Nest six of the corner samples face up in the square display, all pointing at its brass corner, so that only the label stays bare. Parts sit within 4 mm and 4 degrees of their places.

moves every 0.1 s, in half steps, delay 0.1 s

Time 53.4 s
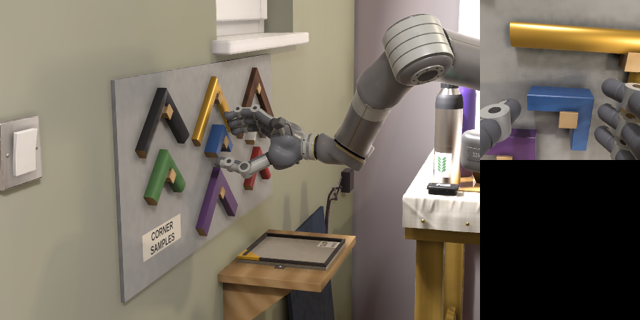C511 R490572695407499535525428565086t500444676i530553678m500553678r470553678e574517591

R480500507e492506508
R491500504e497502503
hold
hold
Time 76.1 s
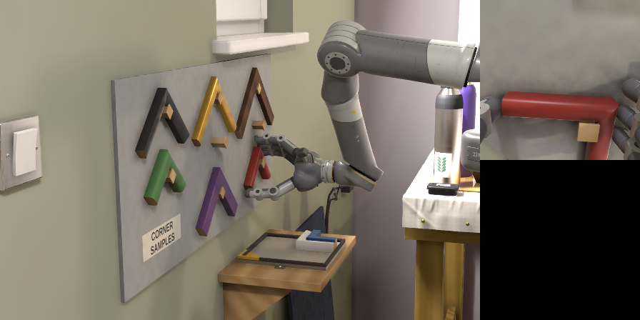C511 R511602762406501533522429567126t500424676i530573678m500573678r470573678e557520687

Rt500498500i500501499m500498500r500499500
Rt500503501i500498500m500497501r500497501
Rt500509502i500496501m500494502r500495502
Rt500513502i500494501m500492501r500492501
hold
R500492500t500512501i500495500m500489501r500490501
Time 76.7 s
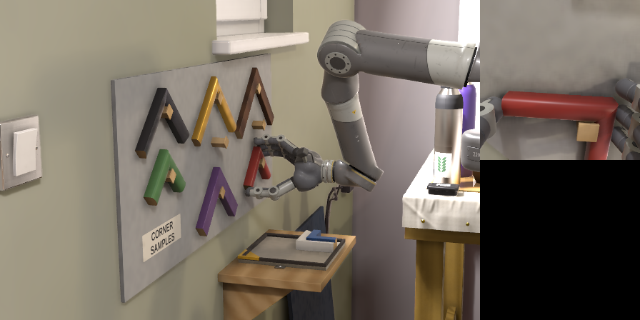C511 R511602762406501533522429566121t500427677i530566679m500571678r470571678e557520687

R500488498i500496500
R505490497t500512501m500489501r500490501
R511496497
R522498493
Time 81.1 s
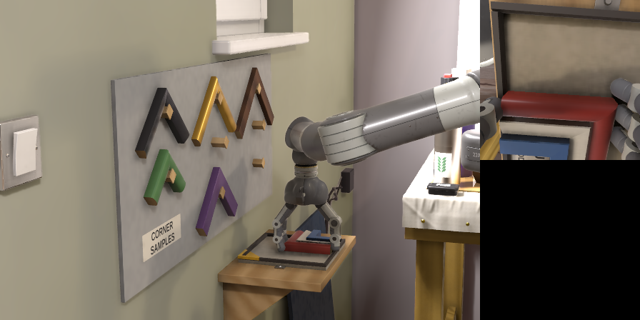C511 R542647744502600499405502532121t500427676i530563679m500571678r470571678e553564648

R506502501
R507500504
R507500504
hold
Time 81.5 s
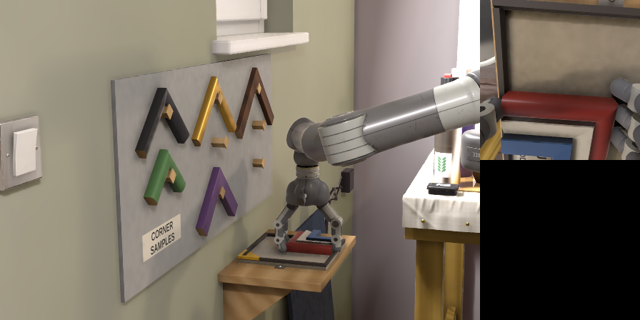C511 R543648745502600499405502532121t500427676i530563679m500571678r470571678e553564648

hold
Rt500507501m500493501r500494501
R502500500t500502500m500498500r500498500
Rt500499500i500501500m500501500r500501500
R502498500t500498500i500503500m500502500r500502500
R502484500t500496500i500504500m500503500r500503500
R500468498t500495500i500505500m500504500r500504500e497488497
R493446488t500491500i500513500m500509500r500509500e494472484
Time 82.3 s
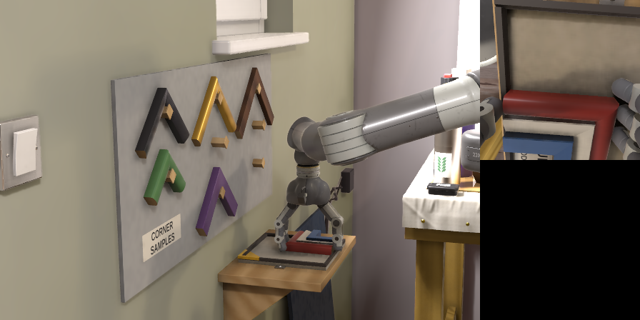C511 R543645745502600499405502532127t500424676i530566679m500574678r470574678e552563648

R486430474499502504500t500486500i500522500m500516500r500512501e492458475
R477424453499506514500i500519499m500513500r500509501e493446453
R471430435498510524500r500506500e498440435
R467436426499512531500t500496500i500503499m500501501r500504500e503438429
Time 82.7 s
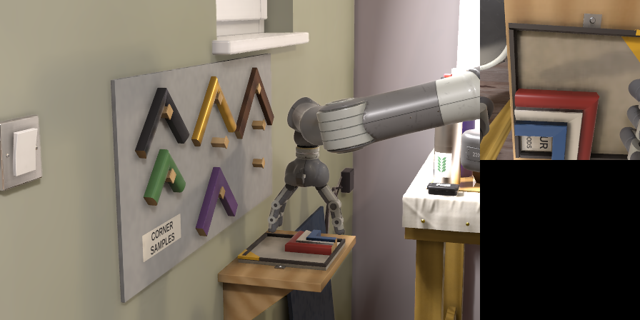C511 R539630737494600499407495535152t500410676i530588679m500590677r470586679e551551637

R465440423498512533500t500498500e509436422
R464442423498512533500e517438424
R462444420496512532500i500501500m500499500e521442423
R462446420496512532500e529446418
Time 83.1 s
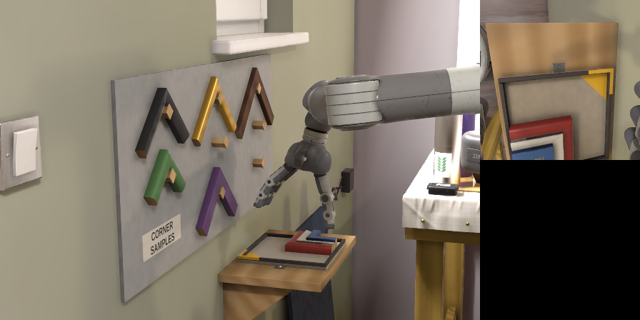C511 R531618722472596500413475543152t500408676i530589678m500591678r470590678e553541624

R465448419498514533500e539452419
R462446420498514534500e545450418
R463450419498512534500e552464416
R460448420498512534500e558468416
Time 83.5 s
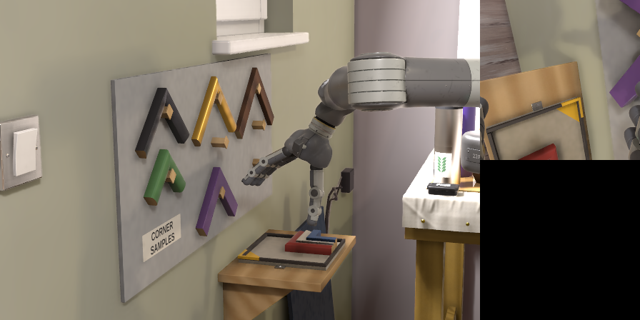C511 R521605702446584504430452553152t500408676i530590678m500590678r470590678e565528600

R460452420498512533500e569474414
R461452418498512533500e577486416
R461450418498512534500e585496414
R460450420498514534500e592506420
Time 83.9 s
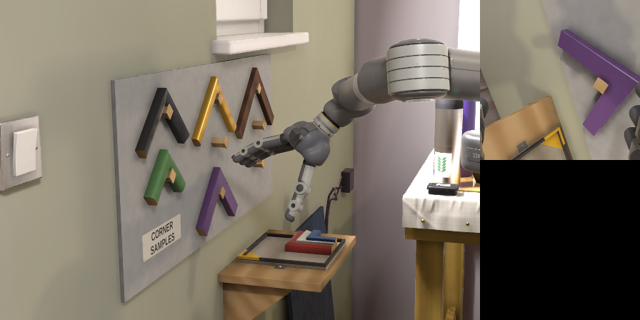C511 R513595687429570509447439559152t500408676i530590678m500590678r470590678e577525585

R458452420498514534500e599518424
R457452417500512535500e604530429
R459454418500512535500e606542438
R457452417500512535500e606546448
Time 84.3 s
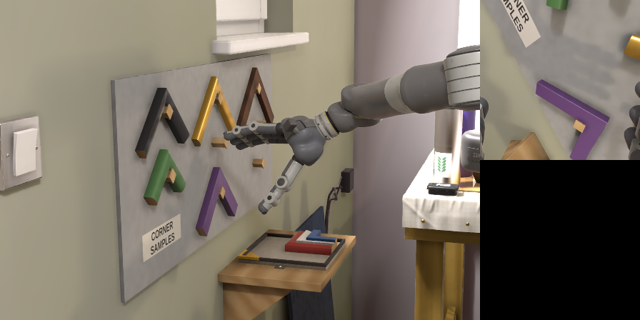C511 R502582667413547517474428564152t500408676i530590678m500590678r470590678e604531565

R454452419500514535500e596530462
R454454419500514535500e588534468
R454454419500514535500e582562477
R454454419500514535500e573594487
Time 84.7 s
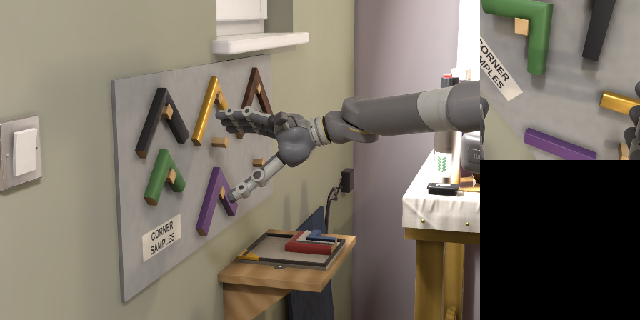C511 R492570649406523526500425566152t500408676i530590678m500590678r470590678e624539558

R452454418500512535500e556602498
R450456418501510529500e536586505
R449454421501508521500e513556507
R450454428e493516504
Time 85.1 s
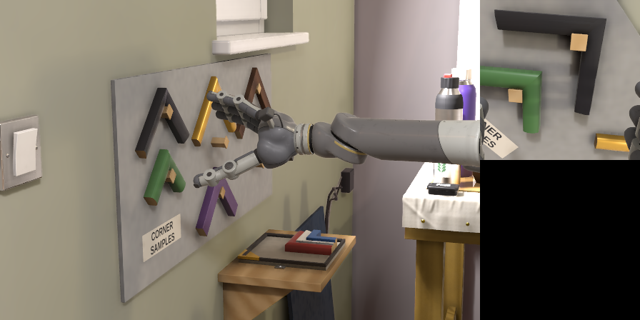C511 R481560631406502535523428566152t500408676i530590678m500590678r470590678e632555558

R451458438501500504500e482482500
R461470459e477478501
R472484479e479490503
R485490492e489498501
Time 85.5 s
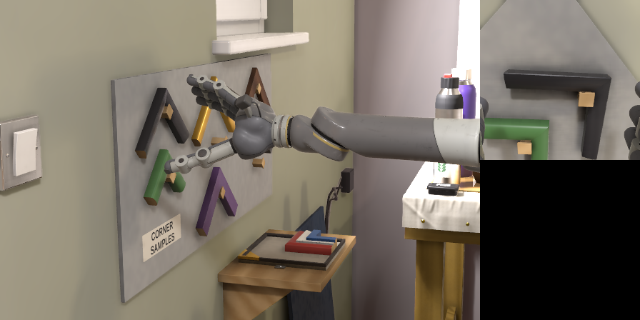C511 R472552620407499536526429565152t500408676i530590678m500590678r470590678e628551558

R497496497
R500500500
hold
hold
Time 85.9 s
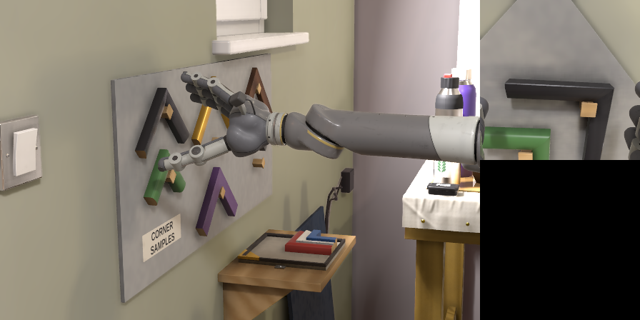C511 R471551619406499535526429565152t500408676i530590678m500590678r470590678e627551558

hold
R486498507
R470498511
R457500516
R454500517
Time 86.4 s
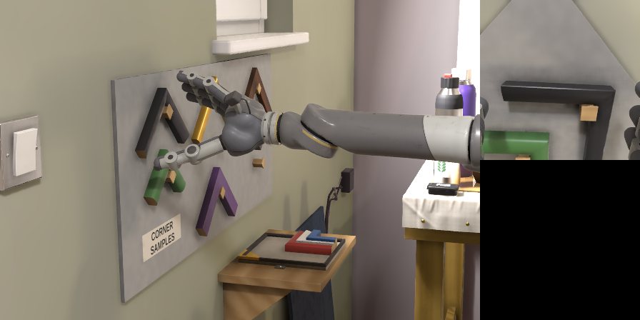C511 R466551620406499535526429565152t500408676i530590678m500590678r470590678e621551560

R466498512
R480498507
hold
R498500500
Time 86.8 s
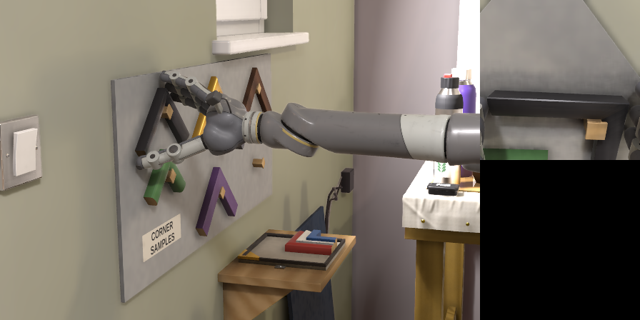C511 R460551623407499536526429565152t500408676i530590678m500590678r470590678e616551561

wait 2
Rt500504500i500496500m500496500r500496500
Rt500505500i500495500m500495500
Rm500495500
Rt500501500i500496500m500496500r500497500
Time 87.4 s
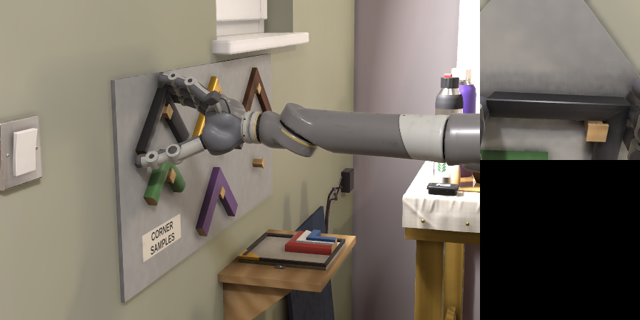C511 R459551623406499535526429565150t500412676i530585678m500585678r470586679e616551561

Rt500498500i500496500m500501500r500496500
Rm500501500
Rt500504501i500501500m500498501r500501500
Rt500510503i500499501m500494502r500498501
Rt500516504i500495502m500491502r500494502
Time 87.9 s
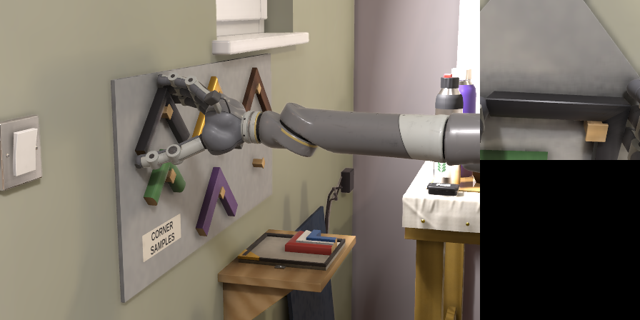C511 R460551623406499535526429565150t500411676i530582679m500585678r470585678e616551561

Rm500490502r500492503
Rt500513503i500495501r500491502
R502492500m500489502
R502486499m500489503r500490503
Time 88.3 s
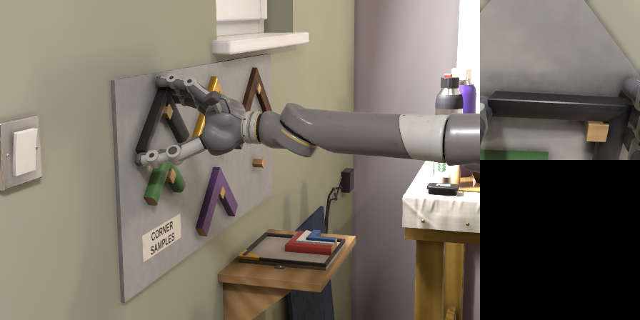C511 R460550623406499535526429565147t500415677i530576680m500585678r470584678e616550561

R505490497r500491503
R511496497
R522498493
R535500492
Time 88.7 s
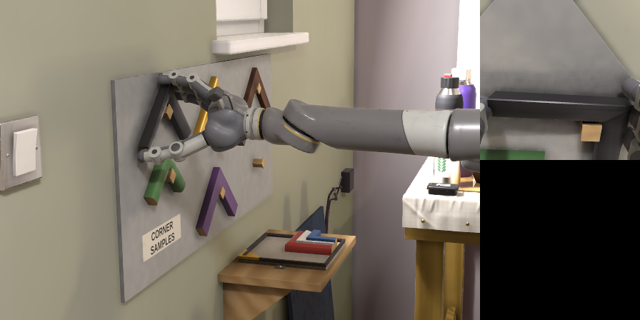C511 R462549622406499535526429565147t500415677i530576680m500585678r470585679e619549560

R555510501501500496500
R570524517500498492500
R571536547500494482500e536446488
R563544569500490473500
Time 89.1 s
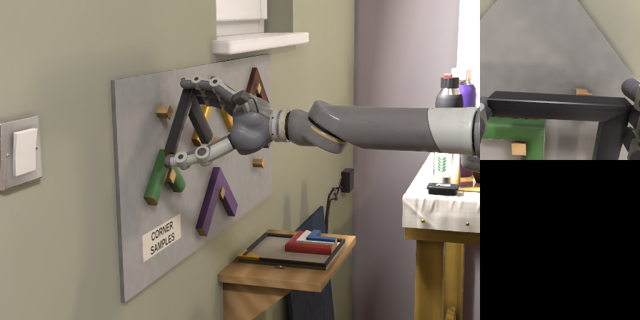C511 R476554626406505533519427565147t500414677i530576680m500585678r470585679e628543557

R554552580501488469500
R550554582502488467500
R548552582502488466500e442396527
R548552582500488465500e434406533
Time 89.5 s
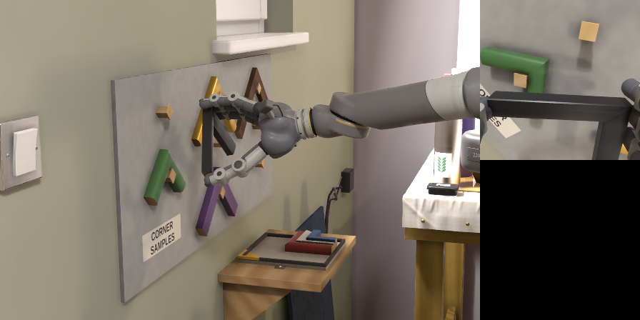C511 R487564641406524525498424565147t500414677i530576680m500585678r470584679e624527558

R547552584500488465500e423414545
R545554583500488465500e415428553
R543552585500488465500e408442562
R541552584502488467500e407456567
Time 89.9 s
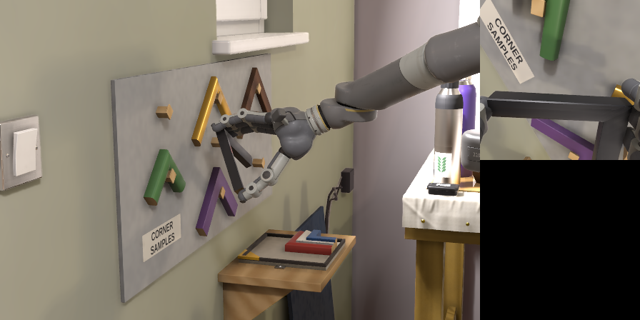C511 R497577659414547517473428563147t500414677i530576680m500585678r470584679e608510567

R540552586502488467500e408468570
R541552584502488467500e409482576
R539554584502488466500e413494575
R539554584500488465500e417504578
